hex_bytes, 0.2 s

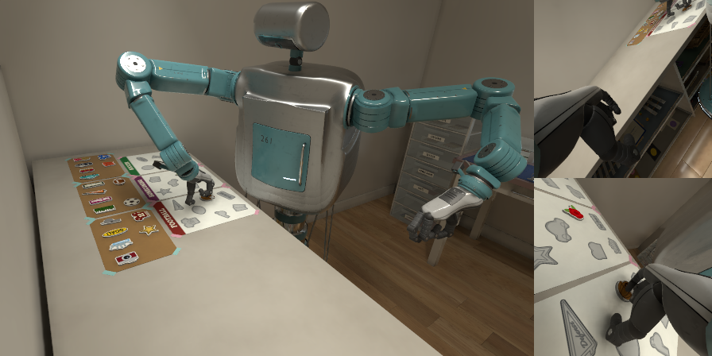R -188 533 950, 0 100 1, 56 -1 83, 31, tips 16 15 108, 16 79 108, 6 43 74. L 389 403 595, 0 100 0, 94 0 33, 28, tips 16 -17 107, 16 -76 107, 6 -44 75. Base. Camera 535, 3 41 91, 100 -7 0

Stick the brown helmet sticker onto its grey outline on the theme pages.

80B7F176C8127FD81DA8B8008008007FC80F812800800800800800800800800800B49800800800800800800800800800800800800
